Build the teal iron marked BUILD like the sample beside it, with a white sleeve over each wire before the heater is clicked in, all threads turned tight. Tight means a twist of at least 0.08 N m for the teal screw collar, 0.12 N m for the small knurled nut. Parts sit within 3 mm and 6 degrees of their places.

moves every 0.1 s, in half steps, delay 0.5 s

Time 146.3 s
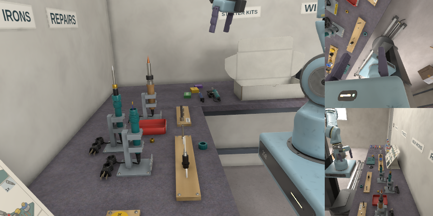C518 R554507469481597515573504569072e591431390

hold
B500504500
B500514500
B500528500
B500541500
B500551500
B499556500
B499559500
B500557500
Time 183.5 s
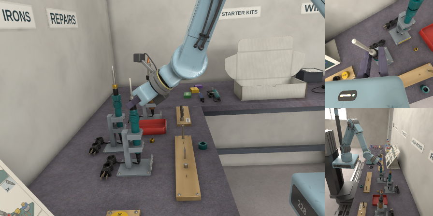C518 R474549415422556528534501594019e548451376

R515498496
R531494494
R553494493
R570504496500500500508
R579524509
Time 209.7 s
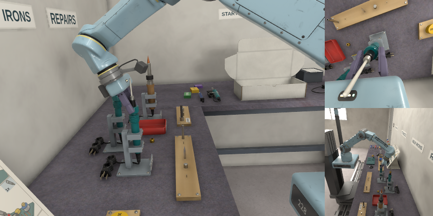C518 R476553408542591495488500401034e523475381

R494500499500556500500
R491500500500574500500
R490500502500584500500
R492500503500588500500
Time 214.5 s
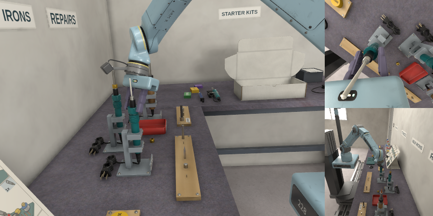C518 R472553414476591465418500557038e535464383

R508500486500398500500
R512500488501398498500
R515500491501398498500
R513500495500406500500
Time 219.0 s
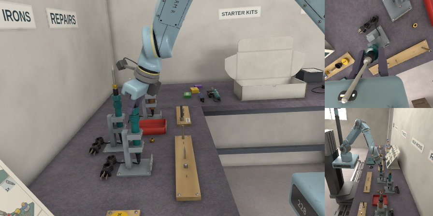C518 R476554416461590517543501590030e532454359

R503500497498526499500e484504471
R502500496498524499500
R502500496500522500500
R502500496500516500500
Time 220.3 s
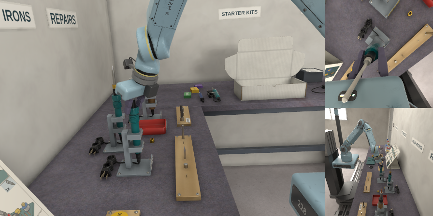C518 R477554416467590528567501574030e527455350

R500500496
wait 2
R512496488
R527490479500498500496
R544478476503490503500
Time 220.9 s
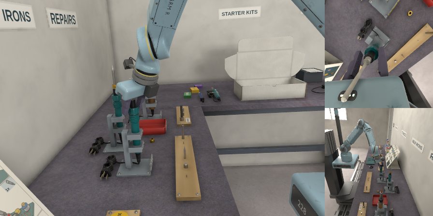C518 R478554416467590528567502574039e527455349

R549472483504478506493
R546468494505470509500
R535470505505466509495
R530472511506466511500
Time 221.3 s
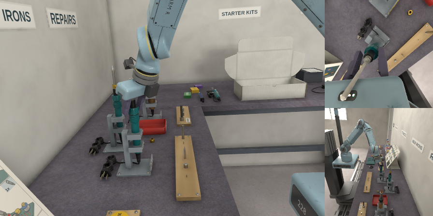C518 R478554415468591527567502574039e528455349

R532474512506464511496
R534480513506464511500
R535490511505464513500
R538500513504464515500
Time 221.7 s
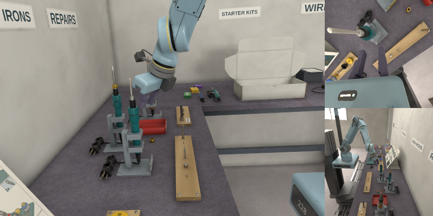C518 R487549411462589526558502581030e543445354

R540510513502464514500
R540524513502466516500
R544538515501466518497
R548556515501468518500
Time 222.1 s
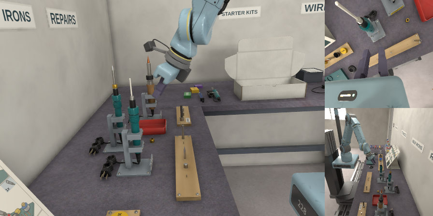C518 R495543413447583517532501595021e557441362

R548572515501470518500
R546586514499476517500
R544594515499482517500
R540598513498486514500
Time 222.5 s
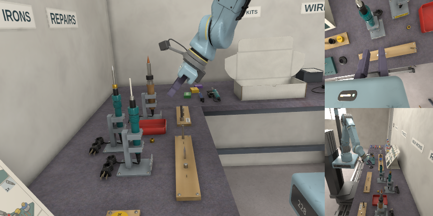C518 R502544416437577505510501600021e564443372

R535596511498486514500
R514588504499488513500
R490580498499492508500
R470556493
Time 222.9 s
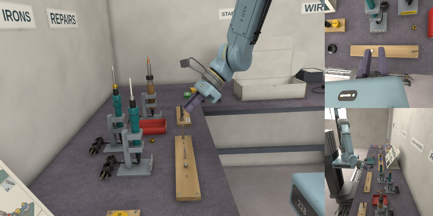C518 R513560420426567488485501599018e568454392

R465536491e480532515
R476516494
R493504497
hold
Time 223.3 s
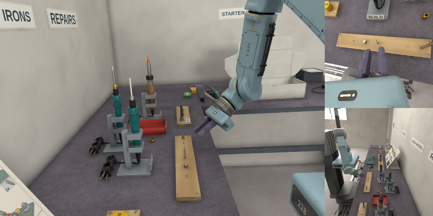C518 R520580422421558480475500597018e572473412

hold
hold
hold
hold
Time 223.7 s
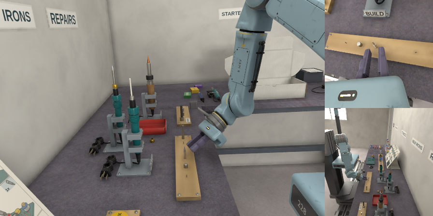C518 R514589421420557478474500596018e569482417

R489510495
R477518488
R473520486
R480514487
R490508493
hold
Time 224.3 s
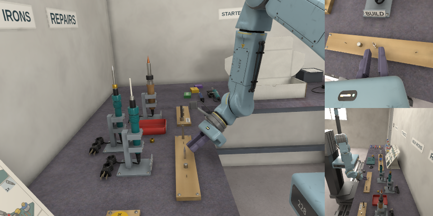C518 R514589421421557478474500597018e569481417

hold
R500500500500500500482
hold
hold
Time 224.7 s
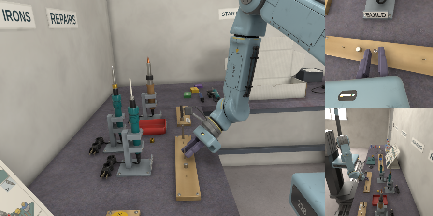C518 R509592418420557478474500597018e565485418

hold
hold
hold
hold
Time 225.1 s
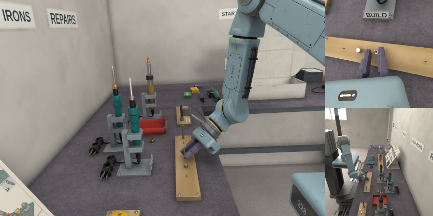C518 R509593418420557478474500597014e564485418

hold
R500480500
R497456501500502500500
R491432500500508500500
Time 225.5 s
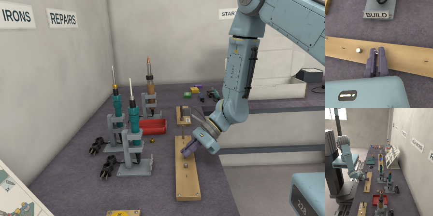C518 R509593418420557478474500597005e564485418

R482416501500514500500
R477410498500520500500
R472406499500526500500
R472404499500528500500e501420424
R471402500502526501500e507426420
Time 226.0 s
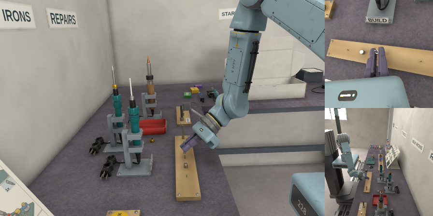C518 R508587418420557479475500597005e565481415

R471406500501526503500
R470406498499526502500
R472404499500526500500
R472404499500526500500
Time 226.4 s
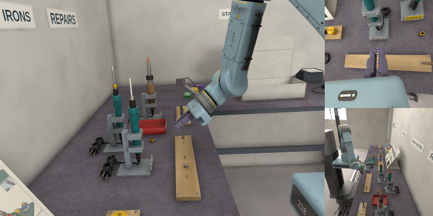C518 R503567417418557493491501600005e564464402

R472406499500526500500
R470410500500524500500
R454428495500520500500
R439450490500514500500
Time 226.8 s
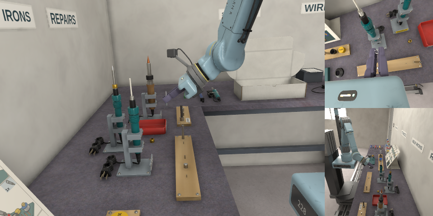C518 R497546417418556509511501599005e565449383

R429476488500508500500
R431496487
R451516491
R477522497
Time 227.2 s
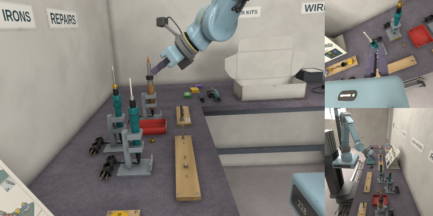C518 R491528416421557522528501596005e568439365

R494516499
hold
hold
hold
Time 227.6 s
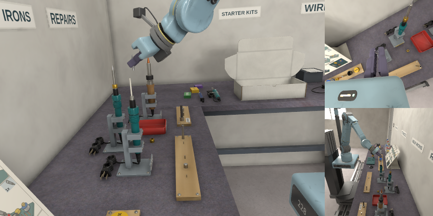C518 R477521414422557528534501594005e564439361

hold
hold
hold
hold
R500504500
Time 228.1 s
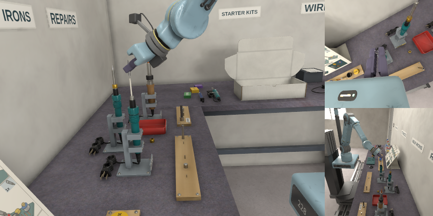C518 R474525413422557528534501594005e560440362

R500508500
R500510500
R500510500
R500510500e497504507
R500512500e497504507
R500512500e496504505
R500512500e494504504
R500510500e492502503
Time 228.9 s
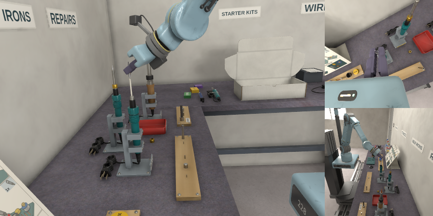C518 R474526413422556528534501594005e559441362

R500510500e492502503
R500512500e492504503
R500512500e494504504
R500510500
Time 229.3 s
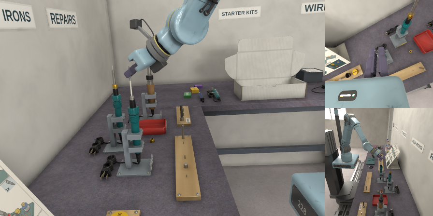C518 R474528413422556528534501594005e558442364

R500508500
hold
R500500500500500500510
R500500500500500500509
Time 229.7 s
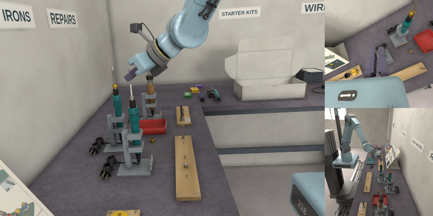C518 R474531413422556528534501594005e556442364

hold
R500500500
hold
hold
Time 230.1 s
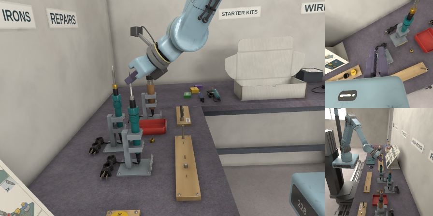C518 R474533413422557528534501594005e555443365

R514496498
R531494494
R553498495
R564508500501502498504
R565530520
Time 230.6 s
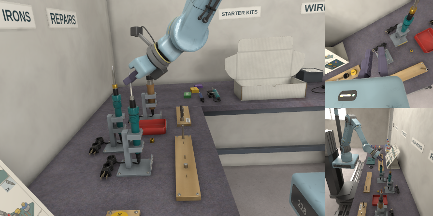C518 R474532413422557528534501594015e555443365

R563554541500504500504
R557568554500506500500
R558568552500506500500
R556568551500504500500e494538572
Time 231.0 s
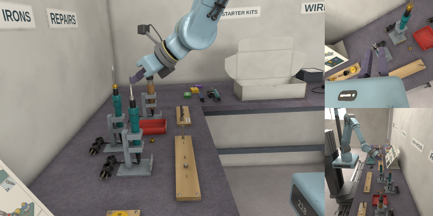C518 R481532413422557528534501594015e559441364

R555568553500504500500
R557568554500506500500
R555566553
R558566552502504501500
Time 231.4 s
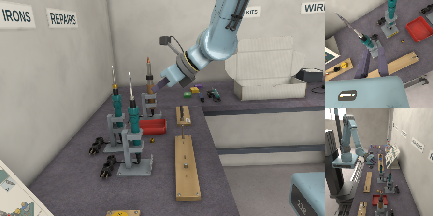C518 R494542420423557530537500593020e559444371

R556566551500506500500
R556566551500506500500
R550566551500504500500
R523564547500504500500e509560554
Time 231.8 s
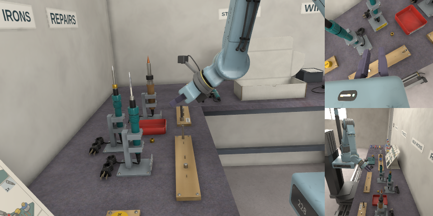C518 R506556432425557533541501591020e558453386

R492558542
R475544531
R471528520
R481514509
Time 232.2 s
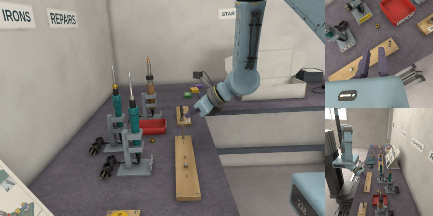C518 R518571443426556536544500590020e560465401

hold
hold
hold
hold
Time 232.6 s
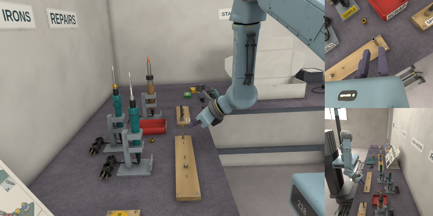C518 R519583453426556537545501589020e559477410

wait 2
R488508503
R478516505
R473520506
R478514505
R487510501
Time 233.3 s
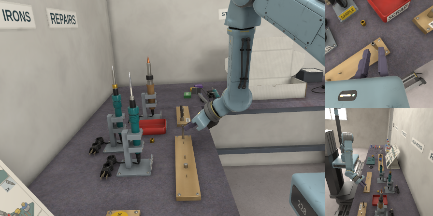C518 R516585454426556537546501589020e557479411

hold
hold
R501498503500500500480
hold
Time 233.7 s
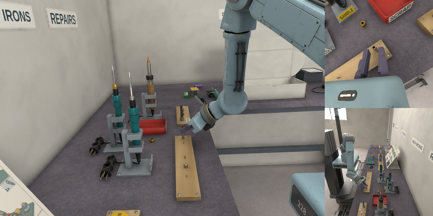C518 R513588455426556537546501589020e554482412

R500500500
hold
hold
hold
